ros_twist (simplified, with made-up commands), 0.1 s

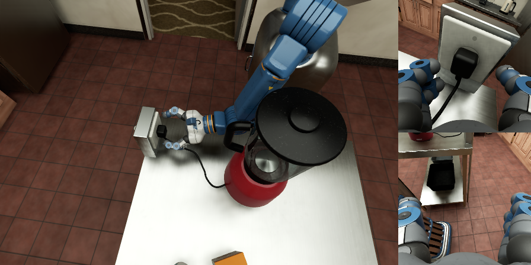R 445 -67 193, 0 89 -45, 100 -2 -4, 115, tips 0 -72 116, 15 70 117, -15 70 117. L 397 608 106, 92 30 -25, 37 -87 34, 72, tips 0 54 116, 16 -41 117, -15 -41 117. Camera 232 902 725, 10 -45 -89, -97 -26 2

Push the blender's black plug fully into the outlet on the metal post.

right_twist: {linear: {x: -0.001, y: 0.000, z: 0.000}, angular: {x: 0.00, y: 0.00, z: 0.00}}
right_gripper: {position: 0.115}
right_thumb: {thumb_x: 0.000, thumb_y: 0.000, thumb_z: 0.000}
right_index: {index_x: 0.000, index_y: 0.000, index_z: 0.000}
right_middle: {middle_x: 0.000, middle_y: 0.000, middle_z: 0.000}
left_twist: {linear: {x: -0.084, y: -0.071, z: 0.080}, angular: {x: -0.11, y: 0.30, z: 0.46}}
left_gripper: {position: 0.062}
left_thumb: {thumb_x: 0.000, thumb_y: -0.030, thumb_z: 0.000}
left_index: {index_x: 0.000, index_y: 0.000, index_z: 0.000}
left_middle: {middle_x: 0.000, middle_y: 0.000, middle_z: 0.000}
